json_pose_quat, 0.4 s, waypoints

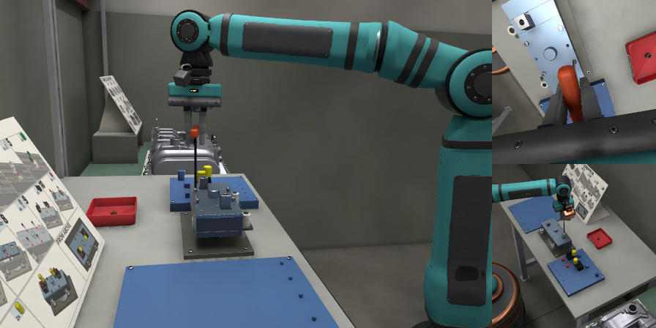R 622 -90 1092, 0 0 -100, 99 11 0, 17. Camera 450 753 1241, 7 -97 -23, -100 -8 3
{"arm": {"position": [0.622, -0.090, 1.092], "rotation": [0.002, -0.667, -0.745, 0.001], "gripper": 0.017}}

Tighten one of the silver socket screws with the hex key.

{"arm": {"position": [0.622, -0.090, 1.091], "rotation": [-0.003, -0.229, -0.973, 0.001], "gripper": 0.000}}
